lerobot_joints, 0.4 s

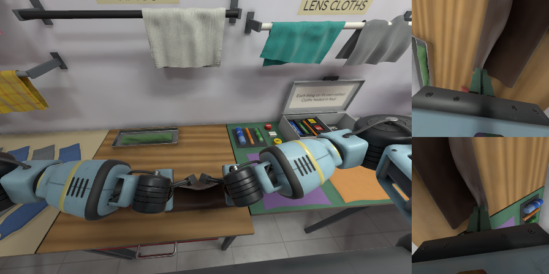R joints 111 31 -109 129 44 -85 18, 428 -104 835, 48 -2 -88, 88 -2 48, 3. L joints 104 32 -102 128 42 -88 12, 431 100 832, 48 1 -88, -88 0 -48, 2. Torso joints 407. Base. Head -5 45. Camera 194 -7 1315, 70 -6 -71, -9 -100 0
{"right_j1.pos": 110.7, "right_j2.pos": 30.6, "right_j3.pos": -108.9, "right_j4.pos": 129.3, "right_j5.pos": 44.1, "right_j6.pos": -84.8, "right_j7.pos": 18.0, "right_grip.pos": 2, "left_j1.pos": 103.7, "left_j2.pos": 31.7, "left_j3.pos": -102.1, "left_j4.pos": 128.3, "left_j5.pos": 41.5, "left_j6.pos": -88.0, "left_j7.pos": 11.6, "left_grip.pos": 2, "t1.pos": 406.8, "forward.pos": 0.0, "left.pos": 0.0, "turn_left.pos": 0.0, "pan.pos": -4.9, "tilt.pos": 45.1}

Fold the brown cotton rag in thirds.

{"right_j1.pos": 106.9, "right_j2.pos": 28.7, "right_j3.pos": -113.2, "right_j4.pos": 131.5, "right_j5.pos": 32.9, "right_j6.pos": -89.0, "right_j7.pos": 23.9, "right_grip.pos": 4, "left_j1.pos": 100.6, "left_j2.pos": 30.7, "left_j3.pos": -106.5, "left_j4.pos": 130.8, "left_j5.pos": 31.0, "left_j6.pos": -90.7, "left_j7.pos": 16.7, "left_grip.pos": 3, "t1.pos": 407.0, "forward.pos": 0.0, "left.pos": 0.0, "turn_left.pos": 0.0, "pan.pos": -4.9, "tilt.pos": 45.1}
